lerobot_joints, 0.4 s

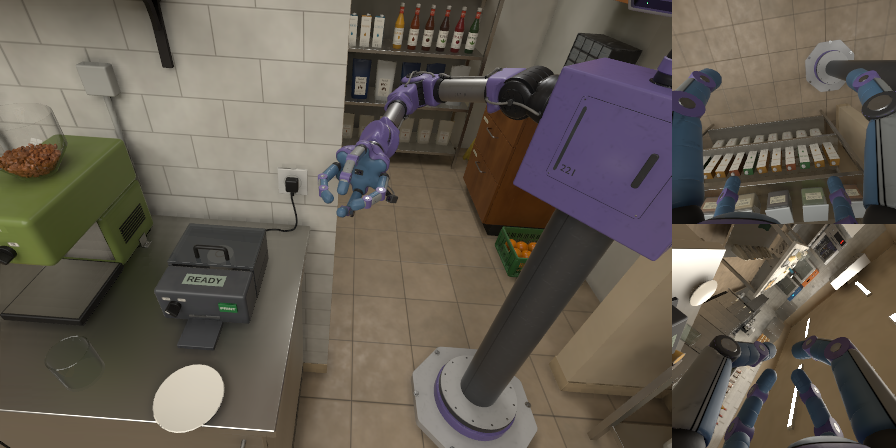R joints -12 75 128 30 -3 43, 607 -252 290, 82 58 -4, 4 1 100, 35, tips 0 -28 179, 27 0 179, 0 27 179, -27 0 179. L joints 24 143 125 -66 104 -102, 329 363 432, 0 0 -100, 0 -100 0, 195, tips 0 110 179, 110 0 179, 0 -110 179, -110 0 179. Camera 965 219 710, -46 -62 -63, -83 56 5
{"right_j1.pos": -12.2, "right_j2.pos": 74.9, "right_j3.pos": 128.2, "right_j4.pos": 30.2, "right_j5.pos": -2.5, "right_j6.pos": 42.6, "right_grip.pos": 18, "right_thumb_x.pos": 0.0, "right_thumb_y.pos": -27.7, "right_thumb_z.pos": 178.5, "right_index_x.pos": 27.4, "right_index_y.pos": -0.1, "right_index_z.pos": 179.1, "right_middle_x.pos": 0.0, "right_middle_y.pos": 27.3, "right_middle_z.pos": 178.8, "right_ring_x.pos": -27.4, "right_ring_y.pos": -0.1, "right_ring_z.pos": 179.1, "left_j1.pos": 24.2, "left_j2.pos": 142.8, "left_j3.pos": 124.5, "left_j4.pos": -65.9, "left_j5.pos": 103.6, "left_j6.pos": -102.3, "left_grip.pos": 100, "left_thumb_x.pos": 0.0, "left_thumb_y.pos": 109.8, "left_thumb_z.pos": 178.8, "left_index_x.pos": 109.9, "left_index_y.pos": 0.0, "left_index_z.pos": 178.8, "left_middle_x.pos": 0.0, "left_middle_y.pos": -109.9, "left_middle_z.pos": 178.8, "left_ring_x.pos": -109.9, "left_ring_y.pos": 0.0, "left_ring_z.pos": 178.8}

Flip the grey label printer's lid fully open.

{"right_j1.pos": -6.7, "right_j2.pos": 53.6, "right_j3.pos": 126.6, "right_j4.pos": 31.2, "right_j5.pos": -21.4, "right_j6.pos": 37.8, "right_grip.pos": 18, "right_thumb_x.pos": 0.0, "right_thumb_y.pos": -27.7, "right_thumb_z.pos": 178.5, "right_index_x.pos": 27.2, "right_index_y.pos": -0.1, "right_index_z.pos": 179.2, "right_middle_x.pos": 0.0, "right_middle_y.pos": 27.6, "right_middle_z.pos": 178.4, "right_ring_x.pos": -27.3, "right_ring_y.pos": -0.1, "right_ring_z.pos": 179.2, "left_j1.pos": 24.2, "left_j2.pos": 142.8, "left_j3.pos": 124.5, "left_j4.pos": -65.9, "left_j5.pos": 103.6, "left_j6.pos": -102.3, "left_grip.pos": 100, "left_thumb_x.pos": 0.0, "left_thumb_y.pos": 109.8, "left_thumb_z.pos": 178.8, "left_index_x.pos": 109.9, "left_index_y.pos": 0.0, "left_index_z.pos": 178.8, "left_middle_x.pos": 0.0, "left_middle_y.pos": -109.9, "left_middle_z.pos": 178.8, "left_ring_x.pos": -109.9, "left_ring_y.pos": 0.0, "left_ring_z.pos": 178.8}
